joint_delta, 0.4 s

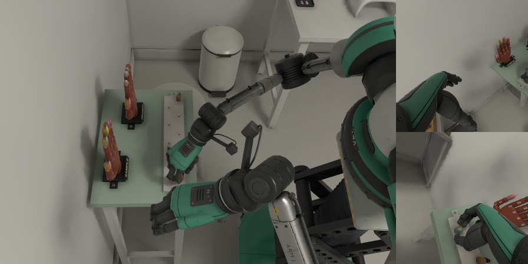R joints 35 30 -48 97 42 -58 -3, 499 -51 35, 4 -1 -100, 69 73 2, 24, tips 15 27 124, 23 66 126, 6 66 126, -10 40 66, -21 39 60. L joints 72 55 -39 119 62 -101 47, 477 218 375, 0 0 -100, -100 0 0, 96, tips 15 12 123, 21 -106 124, 4 -106 125, -13 -107 122, -28 -104 102. Torso joints 292. Base. Camera 494 484 1023, -3 -58 -82, -100 -5 7

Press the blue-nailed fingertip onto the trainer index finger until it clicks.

R500499500498500502499487t500506500i500492500m500492500r500500500l500500500 B500500500
